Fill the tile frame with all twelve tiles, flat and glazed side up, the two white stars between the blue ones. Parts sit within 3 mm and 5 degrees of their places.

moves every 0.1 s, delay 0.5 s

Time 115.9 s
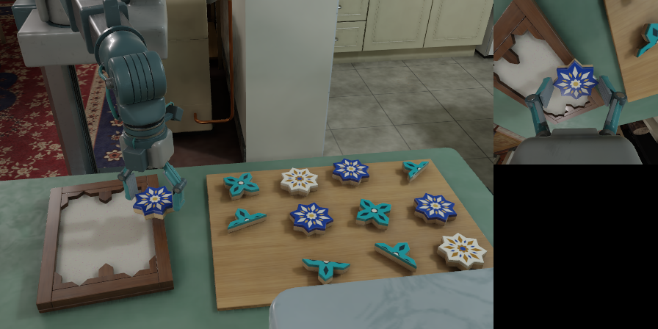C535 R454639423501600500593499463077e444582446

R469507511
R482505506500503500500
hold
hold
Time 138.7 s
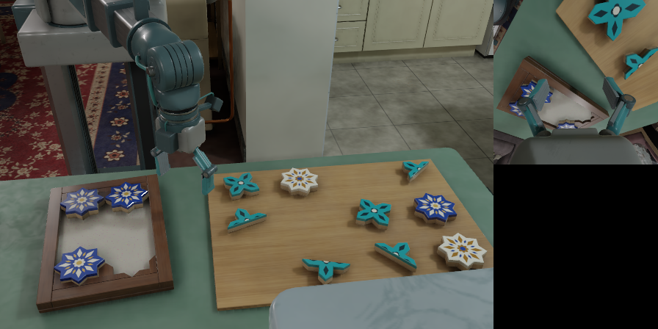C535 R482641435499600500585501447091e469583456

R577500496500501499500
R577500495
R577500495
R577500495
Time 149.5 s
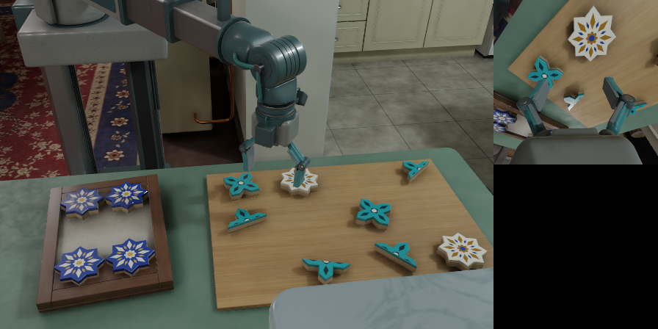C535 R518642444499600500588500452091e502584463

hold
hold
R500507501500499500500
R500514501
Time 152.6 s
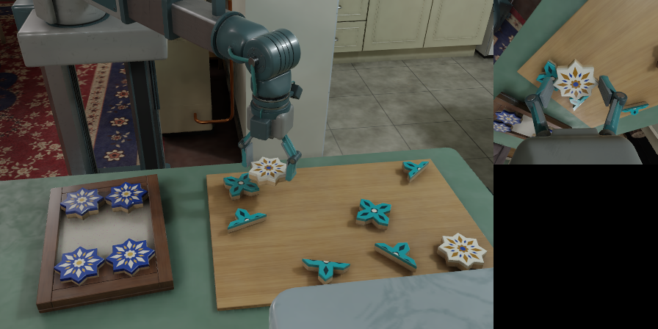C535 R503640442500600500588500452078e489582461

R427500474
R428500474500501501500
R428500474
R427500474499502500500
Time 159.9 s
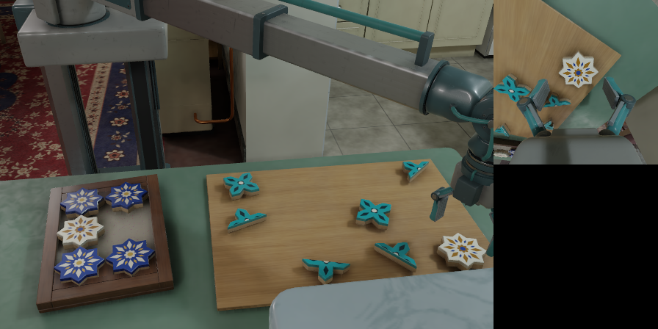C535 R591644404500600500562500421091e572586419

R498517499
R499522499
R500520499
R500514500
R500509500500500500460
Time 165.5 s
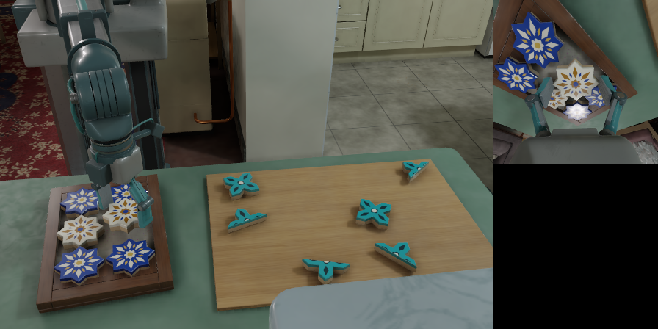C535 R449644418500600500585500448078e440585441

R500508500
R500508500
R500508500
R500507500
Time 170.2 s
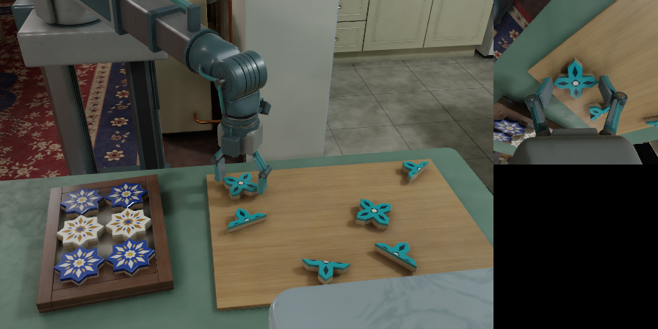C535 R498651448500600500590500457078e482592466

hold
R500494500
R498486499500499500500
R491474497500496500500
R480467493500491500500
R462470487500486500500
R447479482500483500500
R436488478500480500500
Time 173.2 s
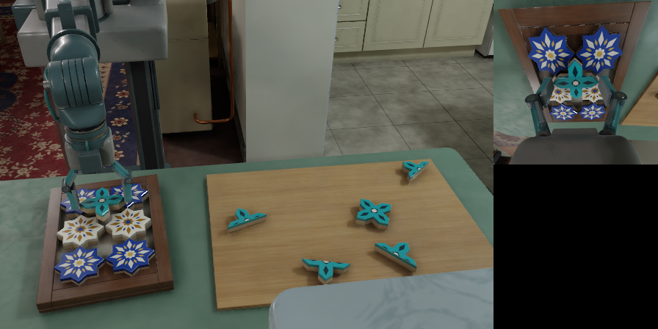C535 R437643425500600500597500523077e430585449

R500508500
R500506500
R500504500500500500510
R500502500500500500507
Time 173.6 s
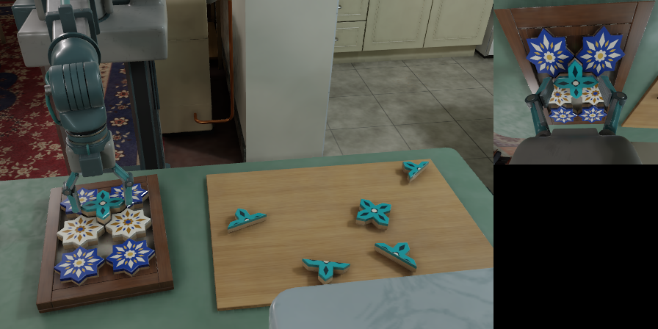C535 R437645425500600500597500523077e430587449

hold
hold
hold
hold
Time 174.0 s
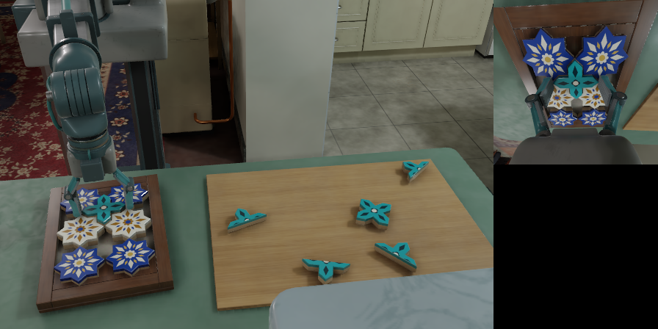C535 R437647425500600500597500523078e430589449

R500493500
R502487500
R514481500500499500500
R530480500500498500506
R548484500500497500500
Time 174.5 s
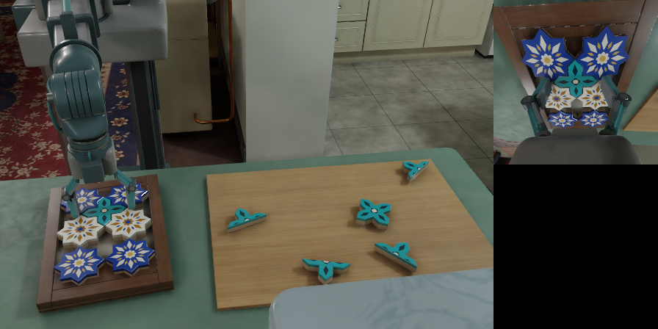C535 R437648425500600500597500523084e430589449

R561489500500497500500
R568495500500496499500
R571498500500496499500
R572499500500496499500
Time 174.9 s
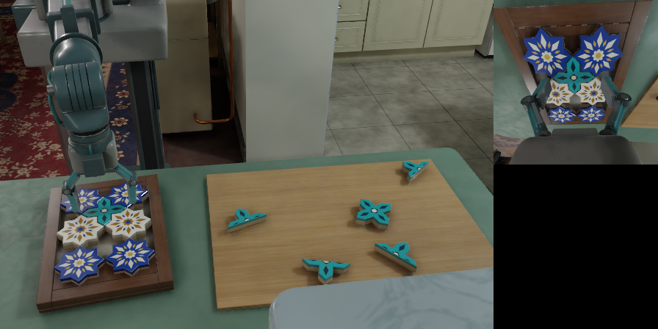C535 R441643425500600500597500524085e433585449

R572500500500496500500
R572500500500496500500
R572500500500496500500
R573500500500496499500
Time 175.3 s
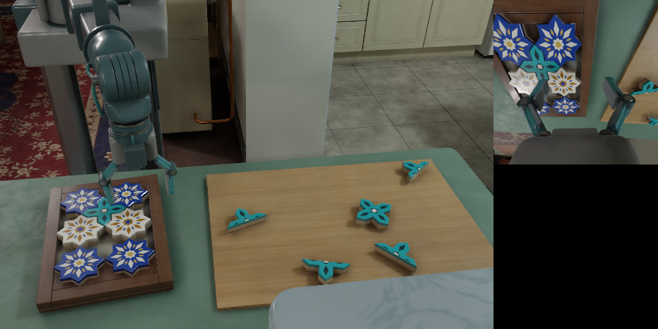C535 R463640426500600500596500528090e450583448

R573500500500496499500
R573500500500496499500
R572500501500496499500
R572500501500496499500
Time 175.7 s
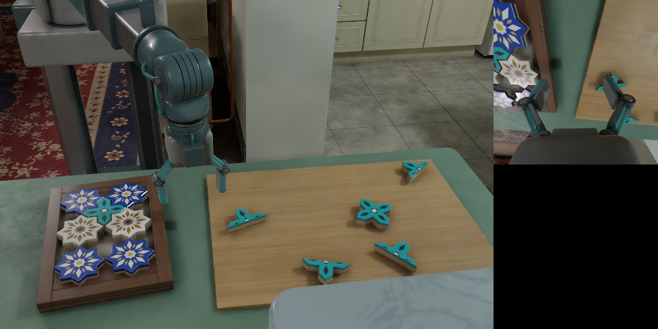C535 R483640426499600500595501532090e470583447

R572500501500496500500
R573500500500496500500
R573500500500496500500
R573501500500496499500
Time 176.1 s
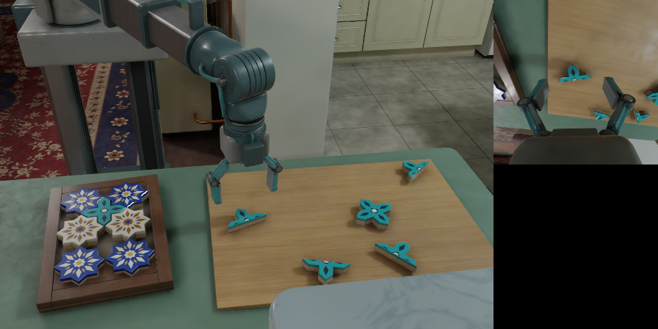C535 R506640426500600500593500536090e491583446

R571502500500496499500
R567505500500496499500
R560507500500496500500
R548508500
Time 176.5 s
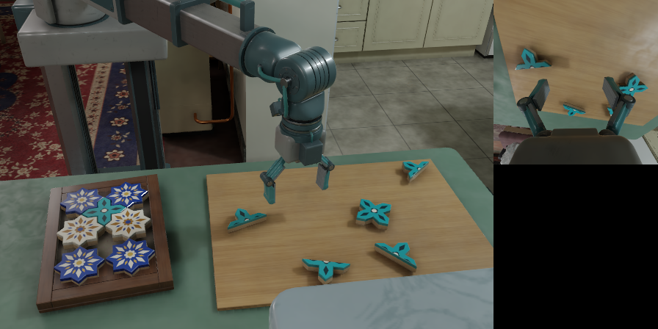C535 R532640427499600500592501540090e512583445

R534507500500498500500
R520505500
R510503500
hold
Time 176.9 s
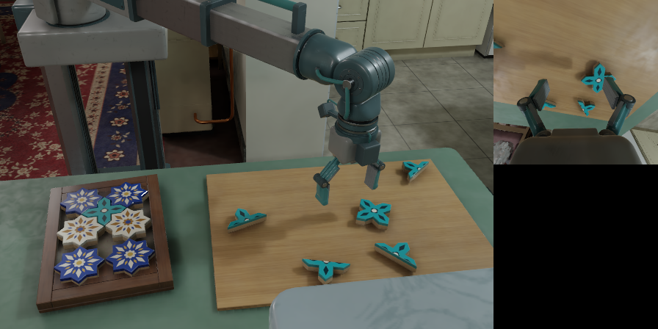C535 R550641427500600500590500544090e532584444

hold
hold
hold
R500508500
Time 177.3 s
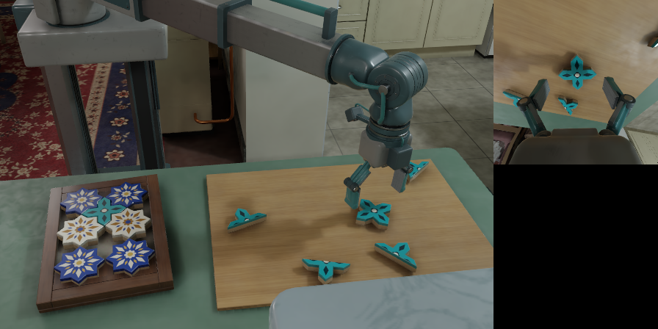C535 R559643427499600500589500545090e540585444

R499515499
R499520500
R499520500
R500515500
R500509500500500500460
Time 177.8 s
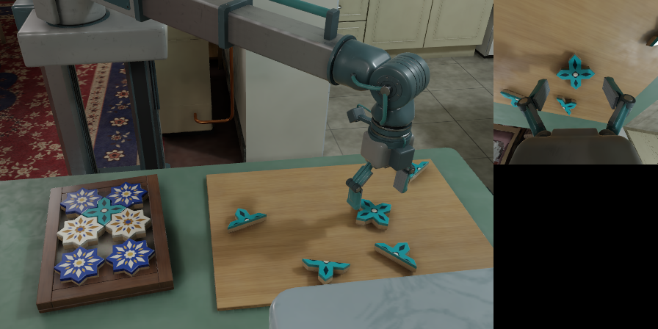C535 R559644427500600500589500545090e540586444

R501505499500500500460
R500502499500500500460
hold
R500500500500500500460
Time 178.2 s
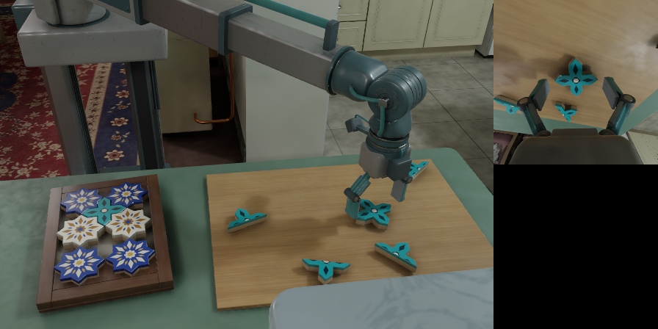C535 R559650427500600500589500545090e540591443

R500500500500500500490
R500500500500500500490
R500500500500500500490
hold
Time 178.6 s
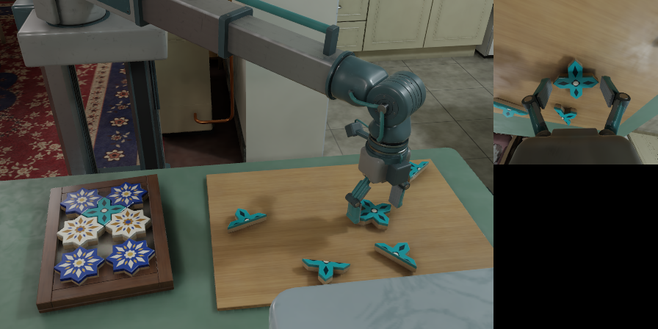C535 R559651427500600500589500545078e540592443

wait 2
R500494500
R499486500
R492475498500501500500
R481468497500502500500
R463470494500503500500
R447478492500503500500
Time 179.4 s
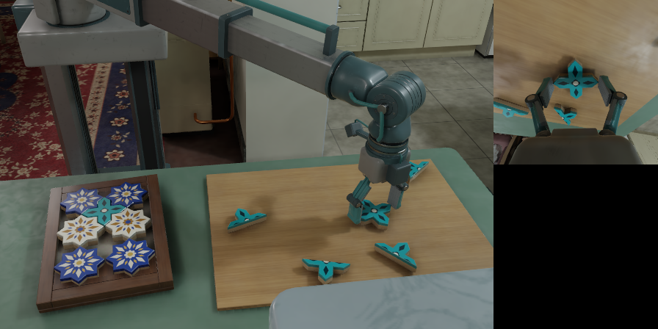C535 R559650427500600500589500545077e540592443

R436488490500503500500
R431494489500504500500
R429497489500504500500
R429499489500504500500
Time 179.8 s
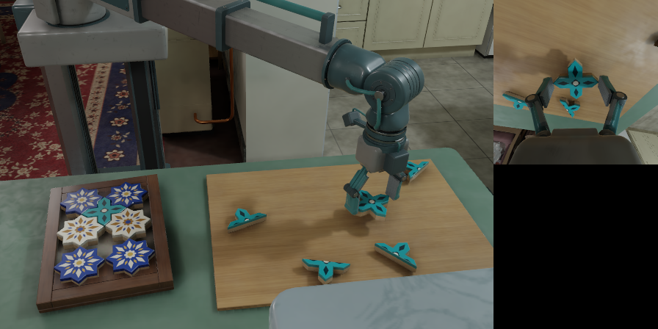C535 R554642426500600500590500544077e536584443

R428500488500504500500
R428500488500504500500
R428500489500504501500
R428500489500504501500
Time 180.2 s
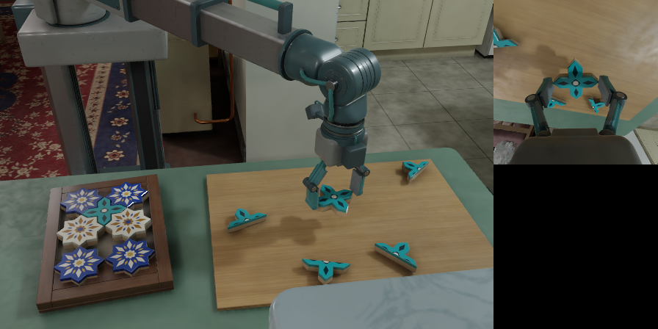C535 R531639422500600500592500540077e516582440

R429500489500504501500
R428499489500504500500
R428499489500504500500
R428499489500504500500
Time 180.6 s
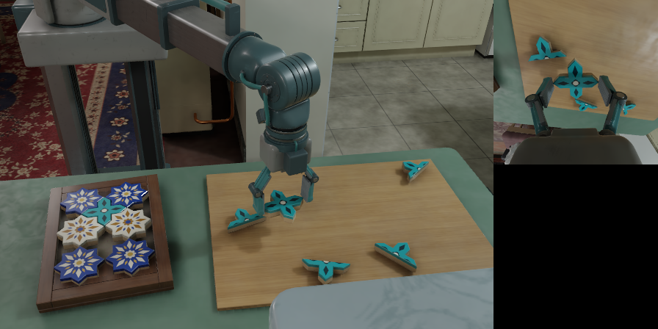C535 R508639418500600500593499536077e495582438

R429500488500504501500
R429500488500504501500
R428501488500504501500
R429503489500504500500
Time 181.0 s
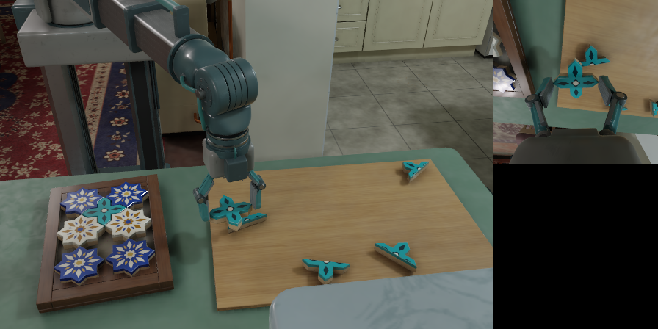C535 R489639414501600500595499532077e475582435

R433505490499504500500
R440507491499504501500
R453508493
R467508495500502501500
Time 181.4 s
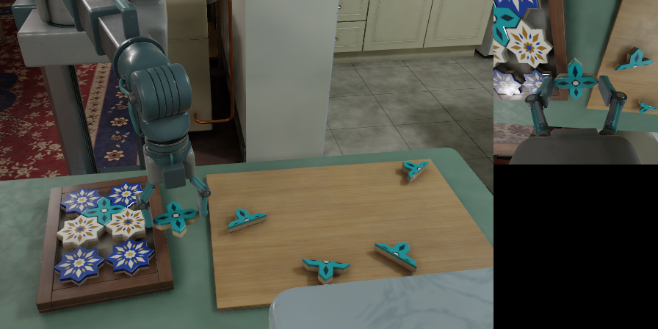C535 R463639409500600500596500527077e456582432

R480506497
hold
hold
hold
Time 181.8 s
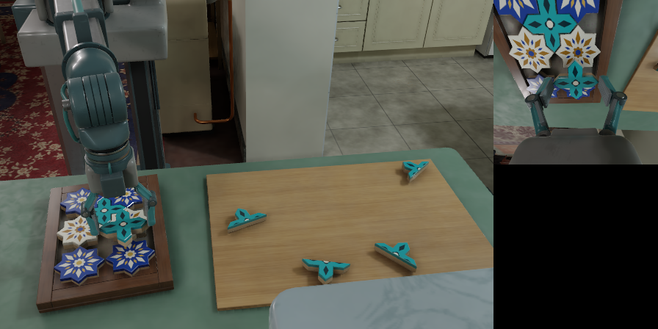C535 R445641406500600500597500524077e439583430

hold
hold
R500501500
R501504499
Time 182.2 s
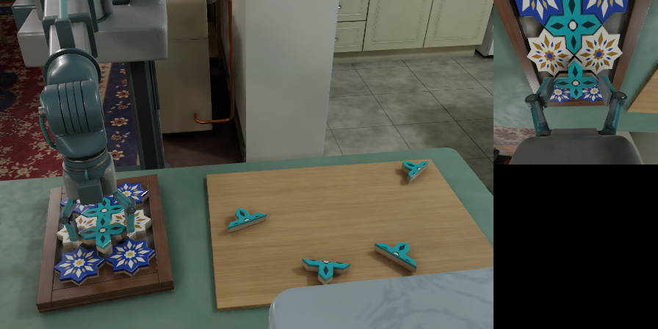C535 R442643406500600500597500523077e435585430

R501506499
R500507500
R500507500
R500507500
R500507500
R500507500
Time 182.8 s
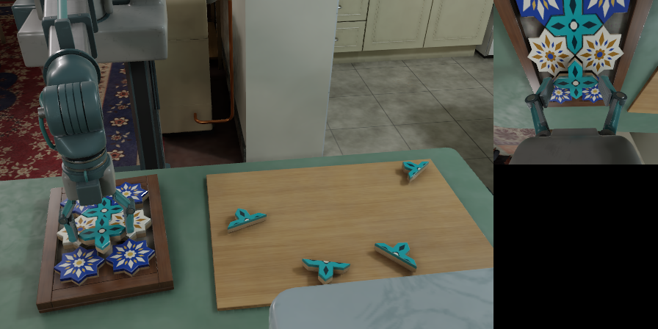C535 R442643405500600500597500523077e435586429

R500506500
R500504500500500500510
R500502500500500500507
R500501500
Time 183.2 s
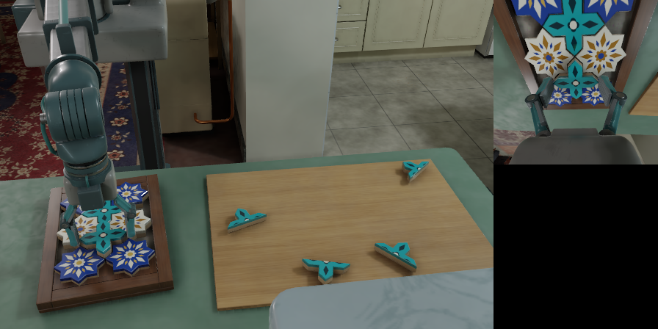C535 R442646405500600500597500523077e435588429

hold
hold
hold
R500494500
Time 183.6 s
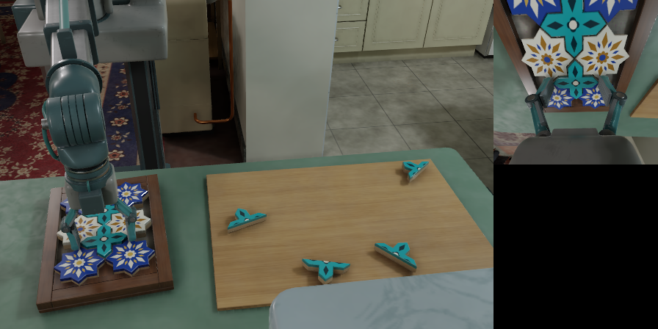C535 R442647405500600500597500523082e435589429

R502487500500499500500
R512478498500494500500
R525474496500488500466
R541478493500482500500
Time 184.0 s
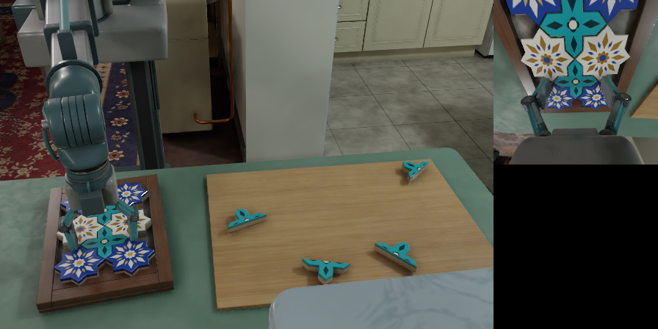C535 R442648405500600500597500523084e435589429

R553485491500478500500
R562492489500477500500
R565496489500476500500
R566498489500476500500
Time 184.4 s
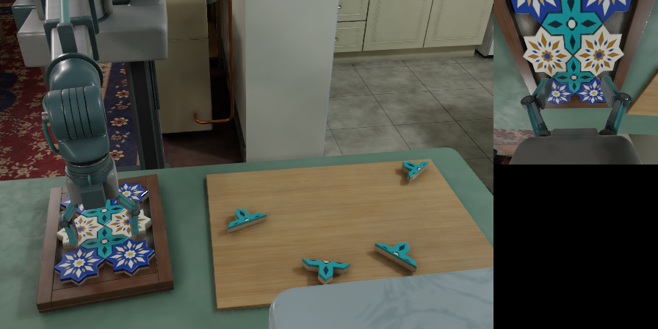C535 R446641405500600500595500530082e437584429

R566499489500475499500
R567500489500475499500
R567500489500475499500
R566500489500476500500
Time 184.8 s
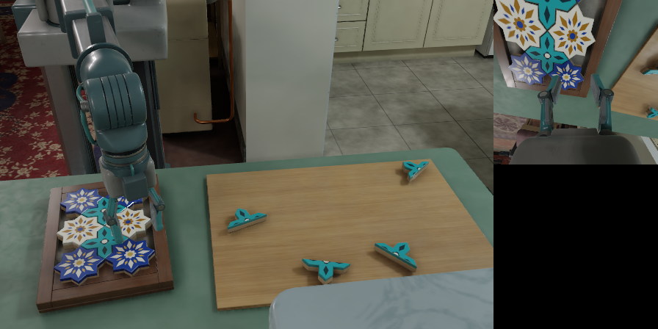C535 R463638402499600500587501550050e453581425

R566500489500476500500
R566500489500476500500
R566501488500476500500
R566501488500476499500
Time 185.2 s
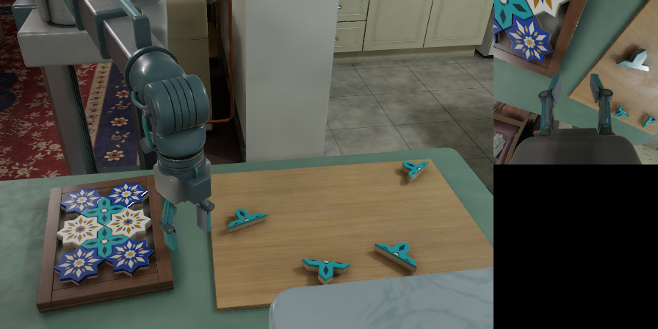C535 R483638399500600500570500572050e472581421

R566503489500476499500
R563504490500477499500
R558506491500478500500
R546507492500483500500
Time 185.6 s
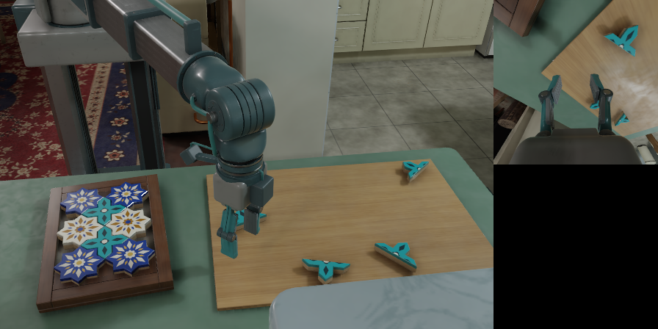C535 R504638396499600500549500587050e491581417

R533507494500487500500
R519505497
hold
hold
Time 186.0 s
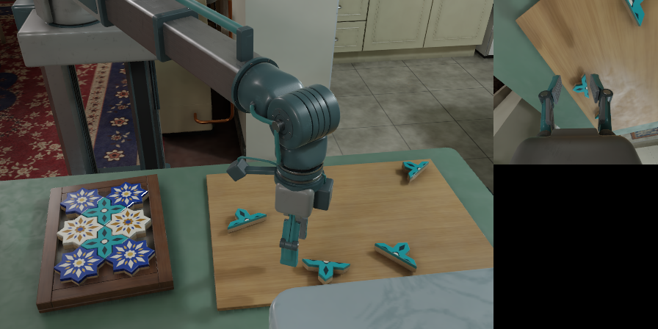C535 R524639393500600500525500597050e509582413

hold
hold
R500508499
R500515499
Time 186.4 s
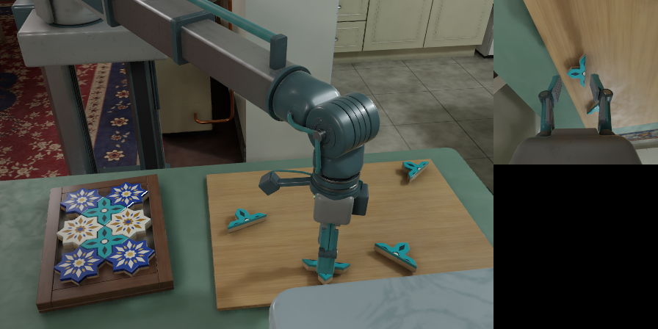C535 R533641392500600500514500599050e517584411

R500520499500501500500
R500520499
R500515500
R500509500500500500460
R500505500500500500460
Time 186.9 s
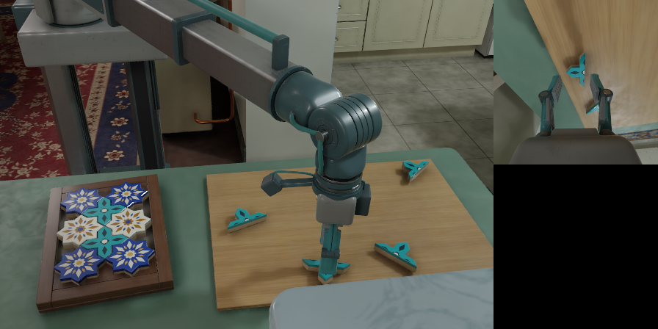C535 R533643392500600500514500599050e518585411

R501502500500500500460
hold
R501500500500500500460
R500500500500500500490
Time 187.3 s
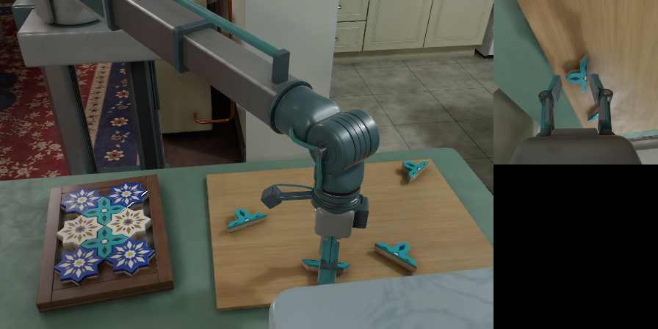C535 R533648392500600500514500599050e518590411

R500500500500500500490
R500500500500500500490
hold
hold
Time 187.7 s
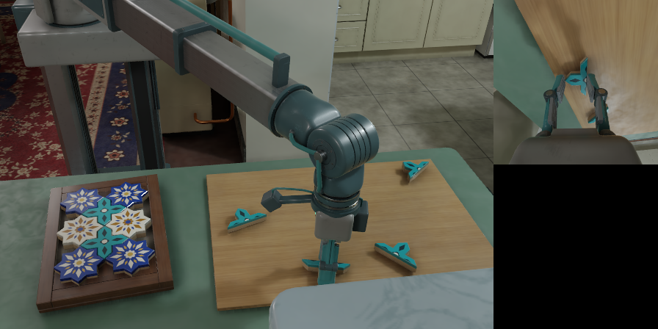C535 R533649392500600500514500599038e518590411

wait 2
R500494500
R499487500500501500500
R493476502500505500500
R485469504500510500500
R471471507500516500500
R459479510500520500500
